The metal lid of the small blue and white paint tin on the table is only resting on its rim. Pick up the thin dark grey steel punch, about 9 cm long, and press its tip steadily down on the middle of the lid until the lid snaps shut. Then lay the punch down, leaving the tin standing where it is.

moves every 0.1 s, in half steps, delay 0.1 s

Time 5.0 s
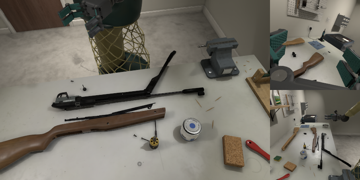C554 R448585379443507418418501557112e487498513

hold
R505502497
R513508493498502498500
R530518485497504495500
R548530475498506490500
R565542468505504485500
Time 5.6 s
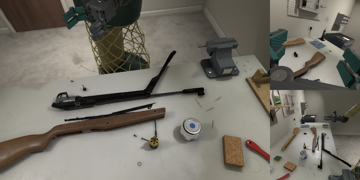C554 R452587376442507419419504558112e490499510

R576552461516500480500
R577558461522496477500
R578564463523494475500
R578566463525492474500e469496443
R576568463527490474500e462496437
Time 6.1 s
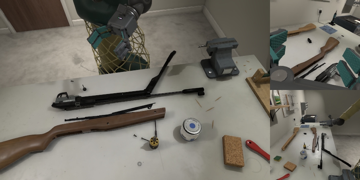C554 R472603366446531421420511559112e491501498

R570568466527488474500
R567566467527486476485
R563564468526482478500
R559562469526480480469
R555558470526478480500
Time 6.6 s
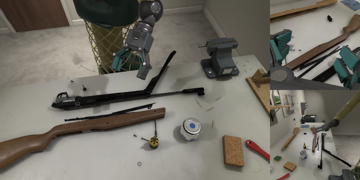C554 R491621356465559427416515552094e480502479

R549554471527476482486
R545550472525474484500
R541548473525474484500
R540544475526474486500
R536540476524472489500
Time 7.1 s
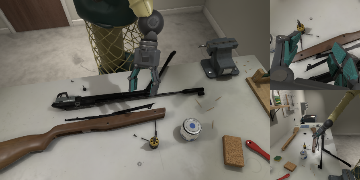C554 R504635348490579439409517538071e459507455

R531538475525470491500
R529534475523470493500
R527532476521470493500
R527532476520470496500
R526528478516472499500
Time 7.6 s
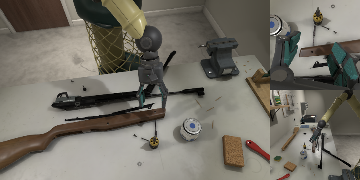C554 R512645341509590458403517516071e433523430

R521524481513478501500
R516516488509484502500
R511508496504488501500
R506502499
hold
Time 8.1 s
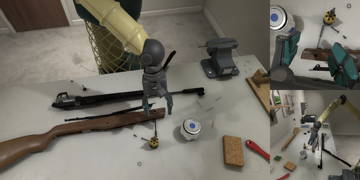C554 R517651337514594468401515501071e424537418

hold
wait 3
R502498502
hold
hold
R500500500500500500475
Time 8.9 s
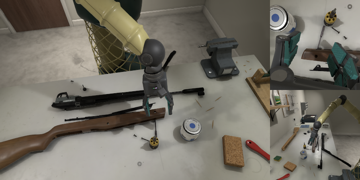C554 R517651337514594468401515501071e424538417

R498506492502500502500
R498514480507500503462
R496534464516498509500
R495552456527498513500
R495568460534500513500
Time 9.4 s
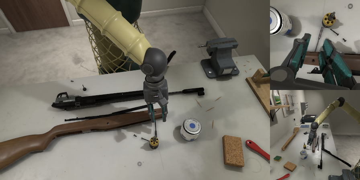C554 R516656331510597476401510501030e426544413

R498572470534500513500
R501568484525500511500
R503558493516500507500
R502538500507500503500
R498520500
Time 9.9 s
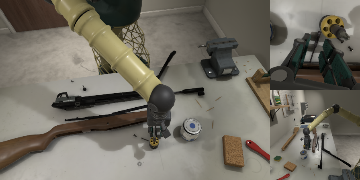C554 R516674325500600500400500503030e436563400

R498508502
hold
R502498502
hold
hold
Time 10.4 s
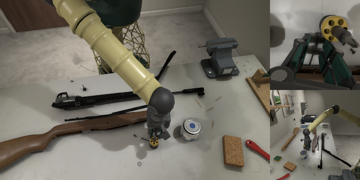C554 R516676325500600500400500503030e437565400

R500500500
R502502500
R502504500
R502504500
R500504500
R500504502
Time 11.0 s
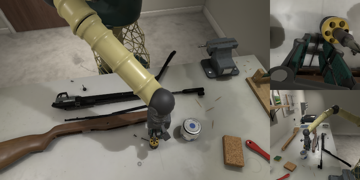C554 R516677325500600500400500503030e438565399

R500504502
R500504502
R500498502
hold
hold
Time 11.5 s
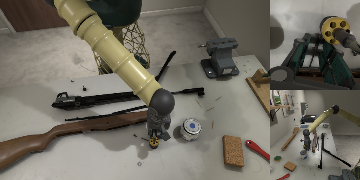C554 R516677325500600500400500503030e438566399

hold
hold
hold
R500498500500500500470
hold
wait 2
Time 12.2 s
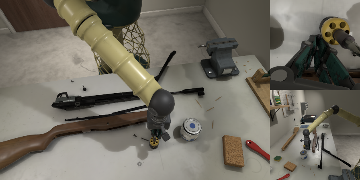C554 R516677325500600500400500503007e438566399

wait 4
R502492502
R506480501
R513456501496498501500
R519434502490498500500
R523424503479496496500
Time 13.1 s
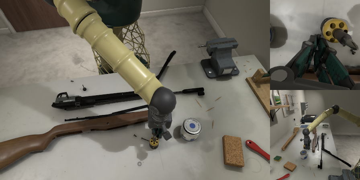C554 R517673324500600499400500502007e438564400

R524426507471494496500
R524432507466494495500
R526440507464494495500e505428544
R526450507464494495500e516428548
R526454507464494493500
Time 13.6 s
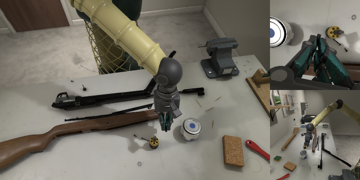C554 R523655325505596473400504497007e437547409

R526458507464494493500
R526462505464494495500
R528468504464494495500
R528472506464494493500
R526478507466496495500
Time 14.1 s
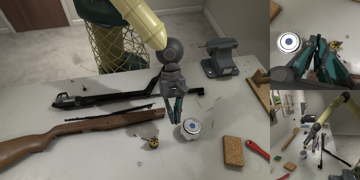C554 R530644326512582443401507489007e448530424

R522484506471496496500e596464563
R520490506473496498500
R521492504471494496500
R523490501468494495500e454526457
R525490501466494493500e438542440
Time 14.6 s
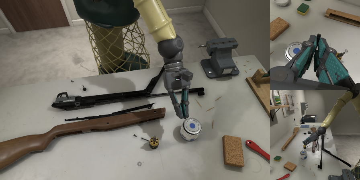C554 R536640327517562424402506483007e465522434

R527492500461494492500e452548441
R527498502461492492500
R527500502461492492500
R523504501462494494500
R518508500464494493500
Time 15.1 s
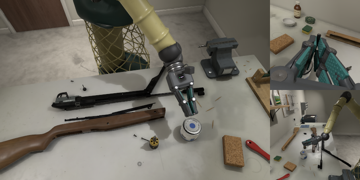C554 R543639328525533409403504475007e457533422

R518510500464494493500
R515512501468494493500
R513512501476496495500e533536481
R508510500485498497500
R506506501492500500500
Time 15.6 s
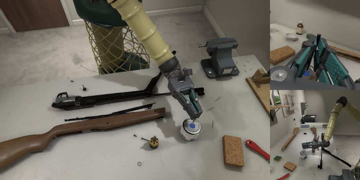C554 R548642328531505405405501469007e463544414

hold
hold
R498498500
hold
hold
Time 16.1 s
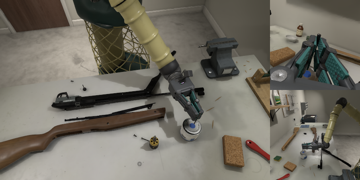C554 R549643328531502405405500469007e465546413

R498498500
R498498498
hold
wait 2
R500502502
R500506502
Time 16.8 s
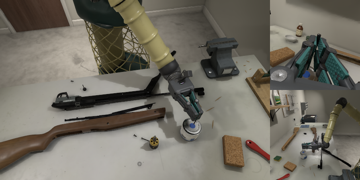C554 R548643327531502405405500469007e465546413

R498508502
R498508502e487512488
R498508502e477520480
R498508500e477522480
R500510500e484518485
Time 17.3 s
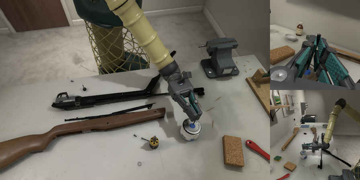C554 R548645328531502405405500469007e463548411

R500510502
R500508502
R500504502
R500502502
R500502502
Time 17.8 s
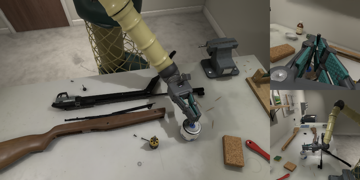C554 R548648328531502405405500469007e461551409

R500502502
R500502502
R500504502
R500506502
hold
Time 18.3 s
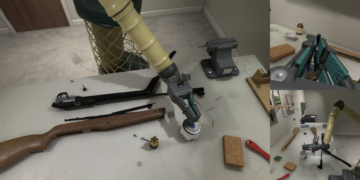C554 R548648328531501405405500469007e461552408

R500508500
R500510500
R500512500
hold
R500512500
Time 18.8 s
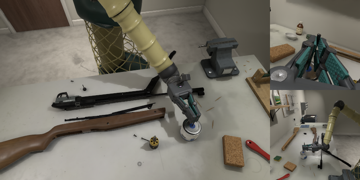C554 R548648328531501405405500469007e462552408

R500514500
hold
R502502500502500500500
hold
hold
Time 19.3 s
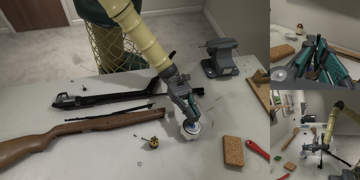C554 R548648328531501405405500469007e462553408

hold
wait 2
R499488504505500503500
R497476507511498506500
R496466511521498510500
R496468517527496513500
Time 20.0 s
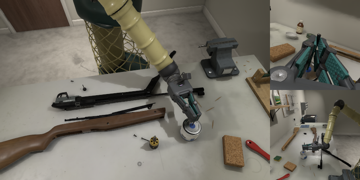C554 R548646328532505405405500468007e459549409

R497474523532496516500e470436541
R493482524534496517500e481436547
R493486526534496517500e491438551
R492492528534496517500e503442553
R492498530534496517500e519442557
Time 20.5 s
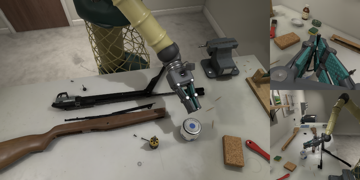C554 R546641334532536412407497464007e452534420

R494502530534496517500e539442565
R494508530534496517500e564442576
R494510528532496516500e590446587
R494506522523498511500e583462572
R497504513514500507500e562480550
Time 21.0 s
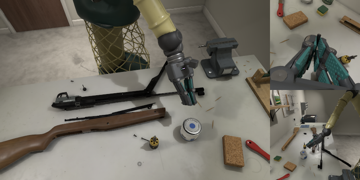C554 R544642341528565429409495459007e464519438

R497506507509500504500e548490535
R497506505509500504500e544494532
R495514505509500504500e578496547
R491520504510500506500e626504571
R493514506508500507500e646516587
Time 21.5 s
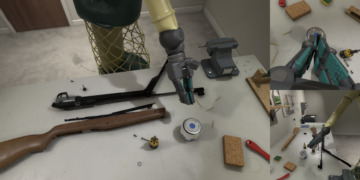C554 R543644343526573437409496458007e480516449

R500498508507500505500e657528603
R504496511509498504500e659548603
R504506518518498508500e647566585
R502520520525496513500e607566549
R494530518532496516500e576562518
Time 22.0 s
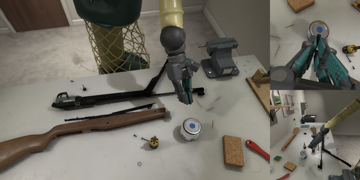C554 R543645346524580445410496456007e518525472

R491534514534496517500e556558496
R493538514534496517500
R497540513532496516500
R496544509532496516500
R497550505534496515500
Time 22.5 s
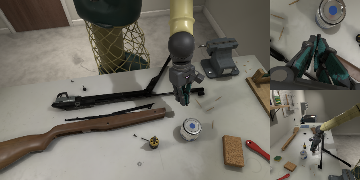C554 R542654351512596473413497451007e533540471

R497560503534496515500
R498566502530498514500e522572450
R499566504518498508500e523562466
R501558504e514540479
R499542504
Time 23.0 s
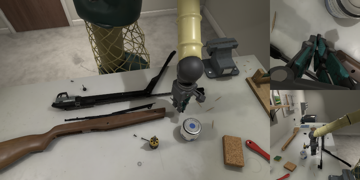C554 R542670352500600500414500448007e538557459

R498530502
R500520500500500500500
R500514500
hold
hold
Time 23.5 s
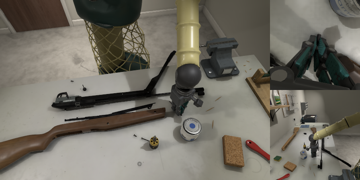C554 R542676352500600500414500448007e539560456

R502502498
hold
hold
hold
hold
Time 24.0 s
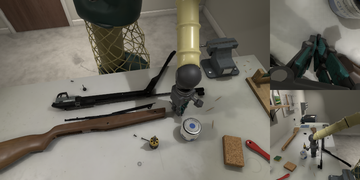C554 R542676351500600500414500448007e538560456

R500500500
hold
hold
hold
R500500500500500500519
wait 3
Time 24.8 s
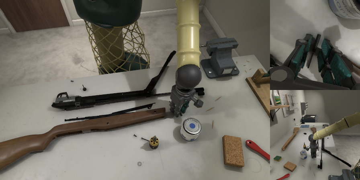C554 R542676351500600500414500448026e538560456

R500496502
R501486504
R497468507498500498512
R493434514489500494500
R488406521481500488540
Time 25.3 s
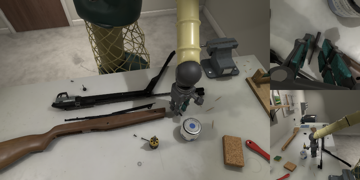C554 R541672352501600498414500448034e538557458

R482394532476500485540
R478402540474500485535e470410586
R473412545474500485500e464414588
R473426545479500486500e457420575
R477446536486500493500e451434547
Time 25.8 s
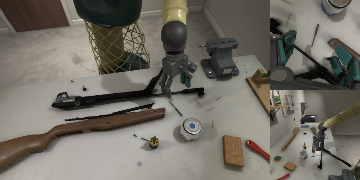C554 R536646362515596476414500448085e530534478

R486470521495500497500e457454519
R496490509e476478503
hold
hold
hold
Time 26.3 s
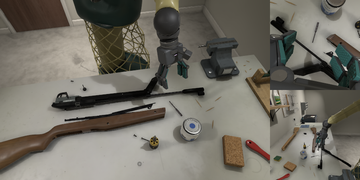C554 R533640366518594472414500448085e521523485

hold
hold
hold
hold
hold
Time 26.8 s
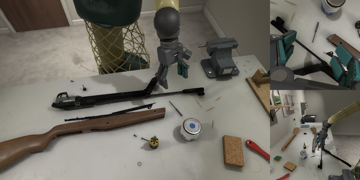C554 R533640366517594472414500448085e522523485

hold
hold
hold
hold
hold
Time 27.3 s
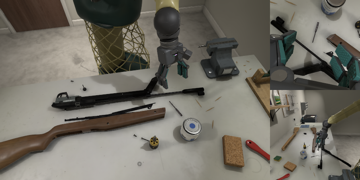C554 R533640366518594472414500448085e522523485

done
